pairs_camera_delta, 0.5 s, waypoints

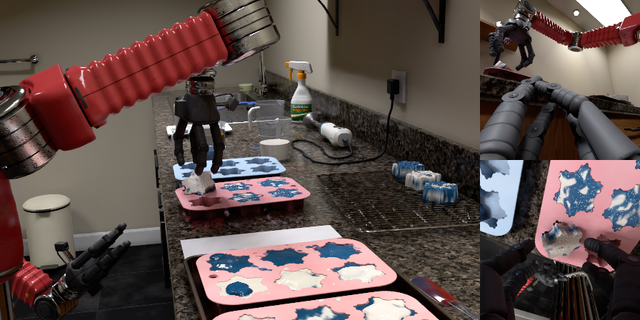R -89 6 1274, -5 97 25, 52 24 -82, 63, tips 18 -40 147, 18 39 147, -18 39 147, -18 -39 147. L -255 169 1228, 64 -62 -46, -43 22 -88, 0, tips 18 -25 137, 18 -32 157, -18 -9 156, -18 9 156. Camera 1293, -4 -97 -23

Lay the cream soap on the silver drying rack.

R: position x=-1 y=+4 z=-7 rotation rx=+8.0 ry=-14.8 rz=-12.0 grip=+13 thumb thumb_x=+0 thumb_y=-6 thumb_z=+0 index index_x=+0 index_y=+6 index_z=+0 middle middle_x=+0 middle_y=+7 middle_z=+0 ring ring_x=+0 ring_y=-7 ring_z=+0 | L: position x=+0 y=+0 z=+0 thumb thumb_x=+0 thumb_y=-9 thumb_z=-8 index index_x=+0 index_y=+13 index_z=-1 middle middle_x=+0 middle_y=+1 middle_z=+0 ring ring_x=+0 ring_y=-1 ring_z=+0
